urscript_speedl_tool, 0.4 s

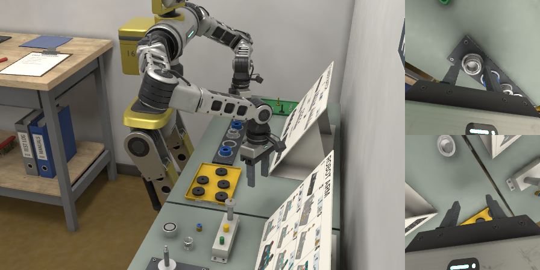R 154 734 1068, 4 100 -6, -64 -2 -77, 60. L 140 782 1579, 0 100 -1, 26 -1 -97, 52. Base. Camera 821, -1 48 87, 100 1 0

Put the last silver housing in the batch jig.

speedl(in_tool([0.127, -0.036, 0.021, -0.09, 0.20, 0.68]), a=5) # right
rq_move(116) # right
speedl(in_tool([0.127, -0.066, -0.079, 0.00, 0.00, 0.00]), a=5) # left
rq_move(195) # left
set_base([0.000, 0.000, 0.000])
